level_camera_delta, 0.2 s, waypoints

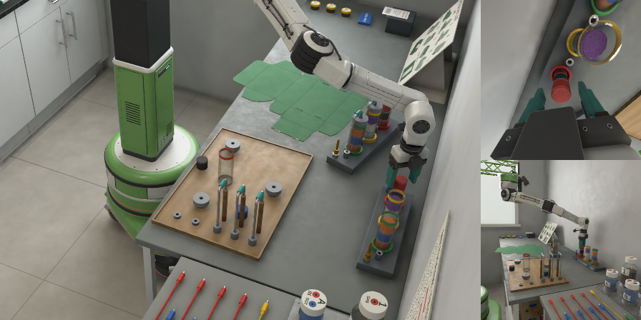R 541 1191 1329, 0 100 0, -96 0 -29, 66. Base. Camera 2121, 4 65 76, 100 -6 0

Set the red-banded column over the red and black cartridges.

R497484501500500500500 B500500500
